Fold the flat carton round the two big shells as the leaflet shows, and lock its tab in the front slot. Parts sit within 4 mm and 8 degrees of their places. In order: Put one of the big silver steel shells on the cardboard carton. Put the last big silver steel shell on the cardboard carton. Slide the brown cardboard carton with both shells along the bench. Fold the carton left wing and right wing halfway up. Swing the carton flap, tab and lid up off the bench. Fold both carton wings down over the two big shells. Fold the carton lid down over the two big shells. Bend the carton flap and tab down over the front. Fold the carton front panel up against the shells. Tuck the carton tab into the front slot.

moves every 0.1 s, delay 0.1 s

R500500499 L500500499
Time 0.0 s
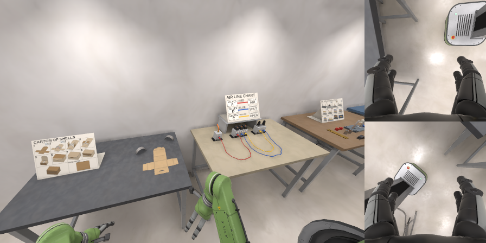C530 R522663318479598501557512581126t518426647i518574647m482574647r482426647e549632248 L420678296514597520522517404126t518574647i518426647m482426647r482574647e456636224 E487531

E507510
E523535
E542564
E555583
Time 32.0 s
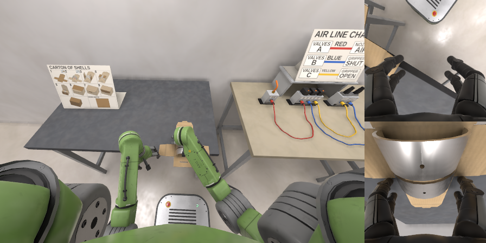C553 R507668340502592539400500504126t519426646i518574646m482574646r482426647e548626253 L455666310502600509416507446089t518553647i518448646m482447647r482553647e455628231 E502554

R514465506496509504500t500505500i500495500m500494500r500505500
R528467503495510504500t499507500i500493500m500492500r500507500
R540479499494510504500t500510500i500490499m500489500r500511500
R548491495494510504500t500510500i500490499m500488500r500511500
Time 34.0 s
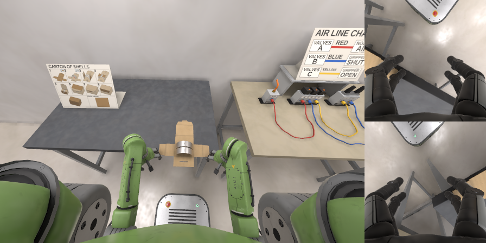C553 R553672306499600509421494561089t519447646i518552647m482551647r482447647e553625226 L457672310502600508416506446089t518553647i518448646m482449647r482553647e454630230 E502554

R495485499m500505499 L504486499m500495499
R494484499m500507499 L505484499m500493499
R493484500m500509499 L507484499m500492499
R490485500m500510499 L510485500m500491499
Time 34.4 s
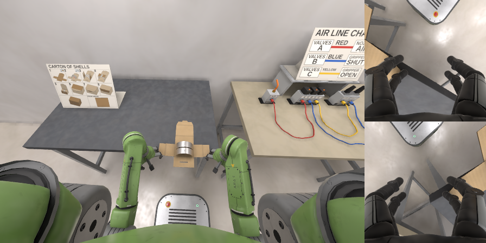C553 R551666306499600509421494561089t519448646i518552647m482547647r482447647e553624227 L459666310502600509417507445089t518553647i518448646m482452647r482553647e453627231 E502554

R488486500m500511499 L512487500m500490499
R487488500m500510499 L513488500m500491499
R486491501m500507499 L514491499m500493499
R485494501 L515493499m500495500
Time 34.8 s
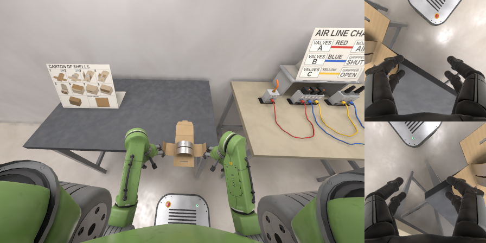C553 R547660307499600509421494561089t519448646i518552647m482555646r482447647e555622228 L464660310502600509416507446089t518553647i518448646m482446646r482553647e452624233 E502554

R486497501 L514496499m500497500
R489498500500499501500m500502500 L510498500500501500500m500499500
R501496501501494501500m500501500 L499497502501506499500
R513493503503488502500m500499500 L488494504502512497500m500501500
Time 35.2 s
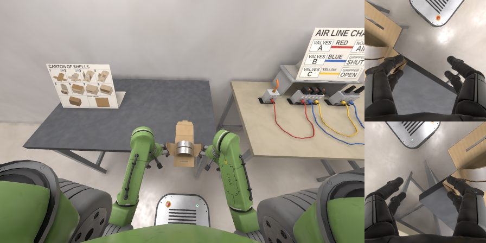C553 R541658307499600509420494560089t519448646i518552647m482557646r482447647e556622230 L469658309502600509416506446089t518553647i518448646m482443646r482553647e451623234 E502554

R514489504502484502500m500498500 L486489505502515498500m500502500
R510486504500484501500m500498500 L490486505501516499500
R505490503500490500500m500497500 L495490503500511500500m500503500
hold
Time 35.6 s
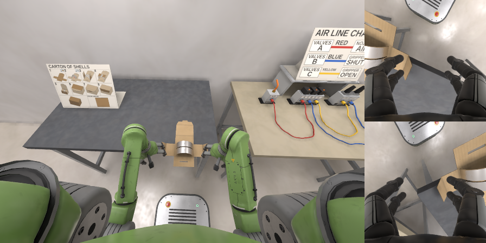C553 R546654309494599510410490542089t519448646i518552647m482556646r482447647e554619231 L465654312507599510407510465089t518553647i518448646m482444646r482553647e453622235 E502554

Rm500497500 L500499500
hold
hold
hold
hold
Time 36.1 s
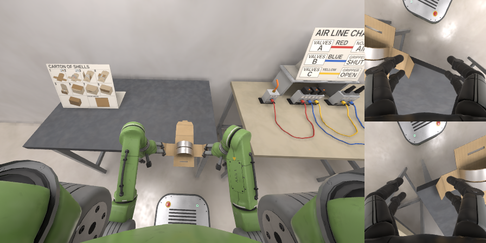C553 R546653309494599510409491539089t519447646i518552647m482553646r482447647e554618231 L465653312507599510406510468089t518553647i518448646m482446646r482553647e453622236 E502554

R500500500
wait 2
R497499510500498499500t500502500i500498499m500496500r500501499 L510502491503503501500t500498500i500504500m500504500r500497500
R494498522500497499500t500508500i500493499m500490499r500507499 L521505482505506502500t500493500i500509500m500510500r500491500
R491497532500496499500t500511497i500489496m500486494r500511497 L528507478506507502500t500489500i500513500m500513500r500488500
R490496538500494499500t500510495i500488492m500486490r500512493 L530507477507508502500t500490500i500513500m500513500r500488500
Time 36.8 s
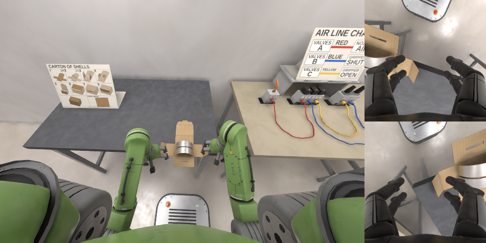C553 R544653315495599510407492537081t519452646i518548646m482547645r482451646e554618236 L470655307505599514404509474080t518549647i518453646m482452646r482548647e451624231 E502554

R489496541500494499500t500507494i500487486m500488486r500513487 L531507476507508502500t500493500i500513500m500513500r500488500
R488497541500494499500t500505493i500495493m500496493r500510486 L532508477507508502500t500496500i500505500m500506500r500489500
R487498541501494499500t500505493i500496493m500497494r500504493 L533510479506509502500t500496500i500505500m500505500r500495500
R487498540501494499500i500497496r500502496 L534512482506509502500t500496500i500503500m500504500r500496500
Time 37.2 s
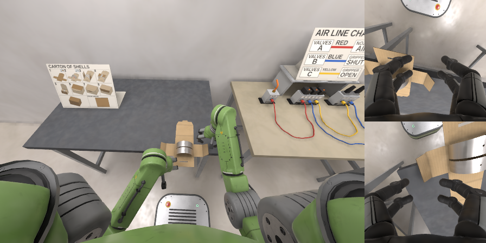C553 R539652333496600508404494528057t519462639i518535635m482534633r482467633e552616255 L484658297503597525401507486059t518540647i518465646m482464646r482535647e438626226 E502554

R487499540501494499500i500497496 L535515486507508503500t500495500
R486501540501494499500t500502497 L535516492507508503500t500495500
R484504539501494499500t500503496e491493536 L532517496505507503500t500497500i500503500m500503500r500496500
R482506538501494500500t500503500i500497499m500497499r500503499 L528516499504506503500t500492499i500513498m500513498r500487498
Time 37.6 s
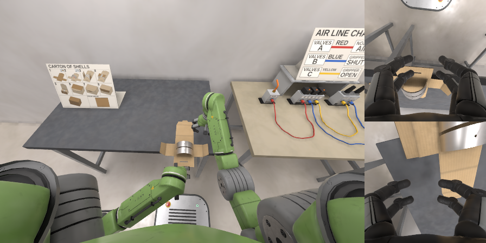C553 R533652350497600507402496520050t519466634i518532631m482532631r482468631e548614272 L499665293502594534400502499051t518534647i518468646m482468646r482533647e433628236 E502554

R481507536501495500500t500503502i500493498m500493498r500507498 L517515502503504501500t500497500i500503500m500503500r500497500
R480508535501495499500t500501499i500501500m500501500r500500499 L506513505t500499500i500498500m500498500r500503500
R478510535501494499500t500500497i500502500m500502500r500498500 L500508505i500493501m500493501r500507501
R478511534501494499500i500504501m500504501r500496501 L499503504t500502500
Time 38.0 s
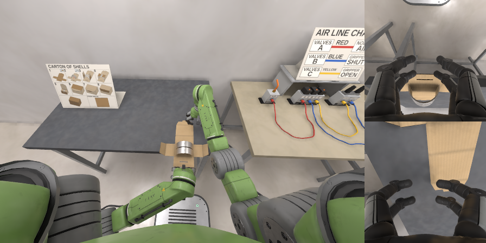C553 R524656366499600506401498511044t519469633i518529630m482529630r482471630e543611288 L505671294501593538400500503043t518531647i518471646m482471646r482529646e436631240 E502554

R478512533501494500500 L500500505
R478513533501494500500 L500499507
R478513534501494500500 L501499509
R478513533501494500500 L501500509
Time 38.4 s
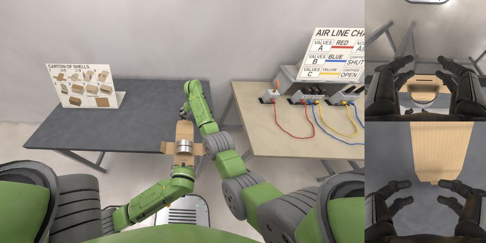C553 R515661381500600504400500502048t519468631i518532631m482532630r482468630e537605302 L505671297502593537400501503048t518532647i518468646m482469646r482531647e437632239 E502554

R482510526502495500500 L500500507r500501500
R488507518502497500500 L500500504
R494503509
R498500502
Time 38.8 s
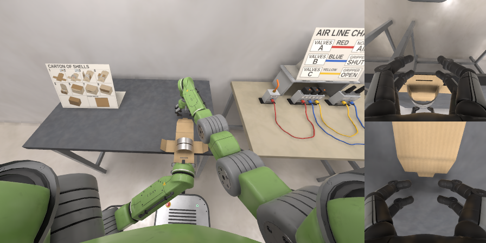C553 R508665391500600504400501496048t519468631i518532631m482532630r482468630e531595314 L505671300502593537400501503048t518532647i518468646m482468646r482532647e440632239 E502554

R500500499 L501499499m500499501
hold
hold
hold
Lm500500499
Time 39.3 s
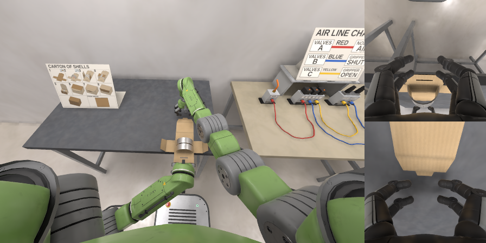C553 R508666392500600505400500496048t519468631i518532631m482532630r482468630e531595315 L505671300502593537400501503048t518532647i518468646m482468647r482532647e440632239 E502554

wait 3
R501499499
R501498498
hold
R501499499
hold
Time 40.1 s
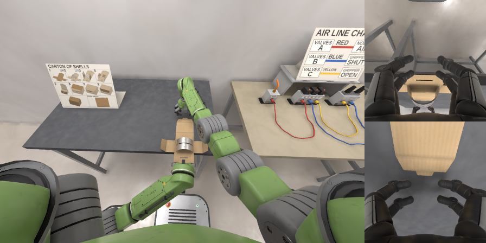C553 R508665392500600505400500496048t519468631i518532631m482532630r482468630e531595315 L505671300502593537400501503048t518532647i518468646m482468646r482532647e440632239 E502554

hold
R502499500 L501482497504500500500
L501466498508501500500
R502499500 L501464514509501501500
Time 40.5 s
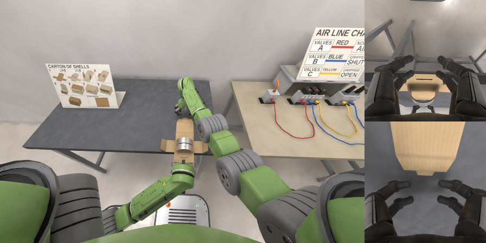C553 R508665392500600505400500496048t519468631i518532631m482532630r482468630e531595315 L505668300502592540400501504048t518532647i518468646m482468646r482532647e439632239 E502554

R501501499 L502470533509500500500
R501508498500499499500 L503483545508499500500
R500516497500498498500 L502497547506500500500
R500515497500498498500 L501507532
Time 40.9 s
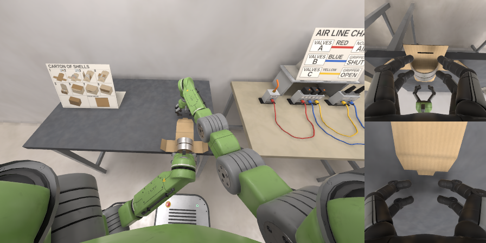C553 R509667392501600505400501496048t519468631i518532631m482532630r482468630e531595316 L506656312502586551400500504048t518532647i518468646m482468646r482532647e445632242 E502554

R500509497500498499500 L501512513
R499503493501497499500 L500512502
R499500489501496500500 L500509499
R500497491499497506500 Lm500501501
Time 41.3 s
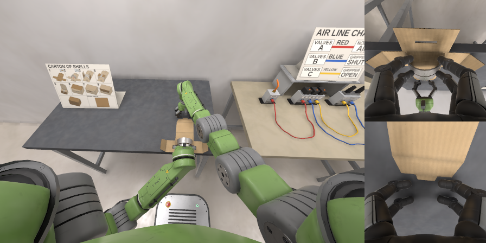C553 R508671391502600506400503492047t519468631i518531630m482532630r482468630e530596314 L506660321503585553400500504048t518532647i518468646m482467646r482532647e449634243 E502554

R501492495498499511500i500502501 Lm500503501
R502486496499501511500 Lm500505500r500498500
R502481494499502508500 Lm500506500r500497500
R501476490499505506500 Lm500507500r500496500
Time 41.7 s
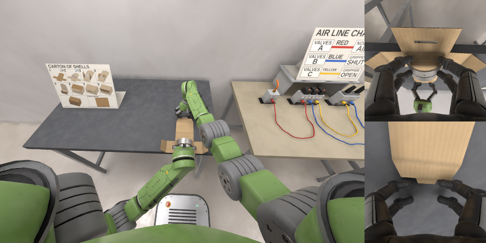C553 R508668389491599505401491491049t519468631i518532631m482532630r482468630e534601312 L506661321503585553400501505048t518532647i518468646m482464647r482534647e448634243 E502554

R501473487500510503500 Lm500508500
R501470486501513500500 Lr500495500
R501468484501513497500 Lm500509499r500494499
R500466477502507494500i500499500 Lm500509499
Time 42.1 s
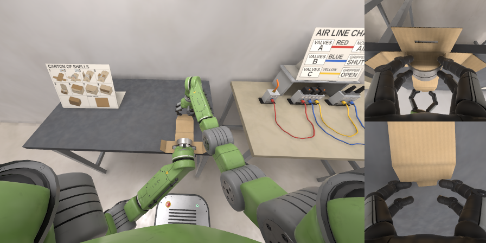C553 R508656385486599507401486503049t519468631i518533631m482532630r482468630e536603306 L506660321503585553400501505048t518532647i518468646m482464647r482535647e448634243 E502554

R498465470503500491500 Lm500510499r500493499
R497467464504497490500 Lm500511498r500492499
R497470460505496492500
R498475457506497495500t500501499e502500462 Lm500512498r500491499e501501500
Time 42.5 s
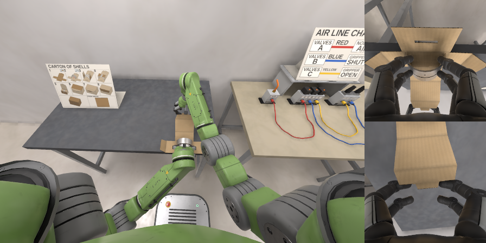C553 R508642373497599513400496507049t519468631i518532631m482532630r482468630e535604296 L506660322503585553400501505048t518532647i518468646m482465647r482535647e448634243 E502554

R498480455506499497500 Lm500512498
R498486453505501499500 Lm500513498r500490499
R500492459504501499500i500500499 Lm500513498r500489499
R505499493501500501500 Lm500514498
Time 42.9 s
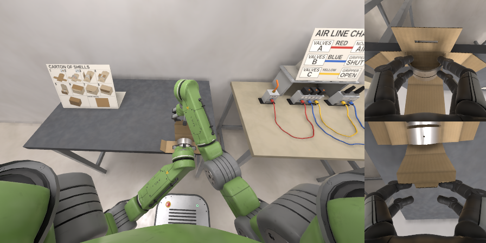C553 R507634354500597523400499505048t519468630i518532631m482532630r482468630e537607278 L506661322503584553400501505048t518532647i518468646m482465647r482535647e448635243 E502554

R512505529497499503500t500499501 Lr500488498
R522511545494499505500 Lm500514497
R532516543493499507500 L499502500m500514497r500488498
R543517530494499507500 L497490500496500498500
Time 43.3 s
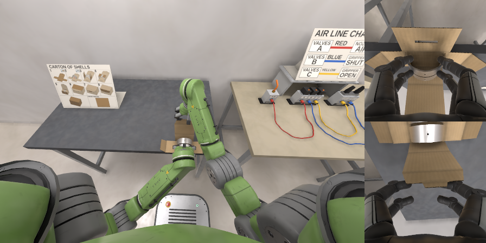C553 R512635361496598521400495504049t519468631i518532630m482532630r482468630e539607283 L506661322503584554400501505048t518532647i518468646m482466647r482534647e448635244 E502554

R550516515495499507500 L491478500493501495500m500515497r500488498
R548520496496499508500 L476475499491501493500m500505499r500497499
R540526479496500509500 L461479499490501491500t500501500i500499500m500492502r500507501
R526530466496499508500 L453486499489502491500t500502500i500498500m500488502r500510501
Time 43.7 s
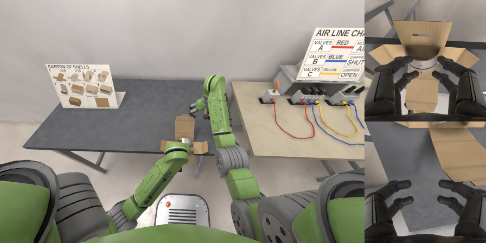C553 R531644367485598511401484504049t519468631i518532630m482532630r482468630e548609288 L501654321509588546400508505048t518532647i518468646m482479644r482523645e448633241 E502554

R514530459496499507500e511518465 L452493500489502491500m500489502r500509501e504496492
R505528458496499507500 L455506501489501491500
R500525461496499506500 L461518502489501492500
R498522466496499504500 L475525502490501494500
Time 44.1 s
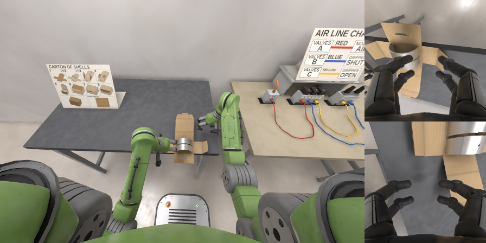C553 R539655354474596506404474504049t519468631i518532630m482532630r482468630e554617274 L484650322522592533402521506051t518534647i518467646m482468646r482532646e452630237 E502554

R496518472497499502500 L489526501493501496500
R497511484498499500500 L497516499496500498500
R499504494 L499505499
hold
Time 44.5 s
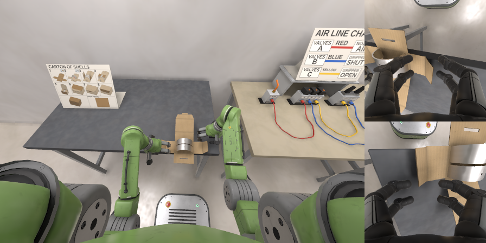C553 R537664340469595502405469504049t519468631i518532630m482532630r482468630e554622264 L475661322531593519405531504051t518534647i518466646m482467647r482533646e454631238 E502554

hold
hold
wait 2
R499499499
hold
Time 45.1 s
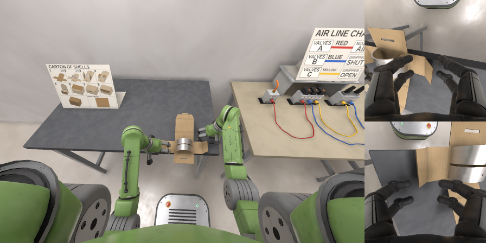C553 R537664340469595501405469503049t519468631i518532630m482532630r482468630e554622264 L475661322531593520405531504051t518534647i518466646m482467647r482533646e454631238 E502554

hold
hold
R493506498 L506506495501499500500
R486511497500499500500 L512511492503498500500
R481505497 L518506492508497500500
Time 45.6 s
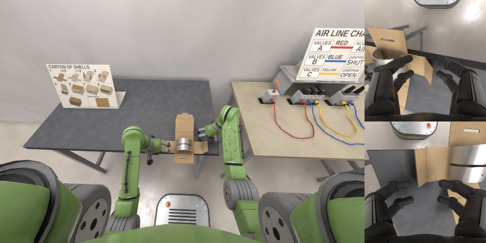C553 R537664340469595501405469504049t519468631i518532630m482532630r482468630e553622264 L475661322531593520405531503051t518534647i518466646m482467647r482533646e454631237 E502554

R479494499 L522496495513496499500
R482486500 L519489496515495499500
R485482500 L516485497516495500500
R485482500500500499500t500501499 L516485498515496501500
